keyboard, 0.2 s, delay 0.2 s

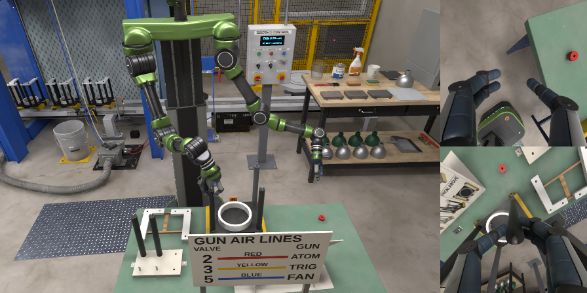R -52 920 987, -1 100 1, -88 -2 48, 17, tips 0 -18 145, 12 15 146, -12 18 147. L 545 1116 1329, 16 94 -29, -42 -20 -89, 43, tips 0 31 145, 12 -30 146, -12 -30 146. Base. Camera 1221, -1 56 83, 100 2 0

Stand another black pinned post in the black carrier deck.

R> f1 x15
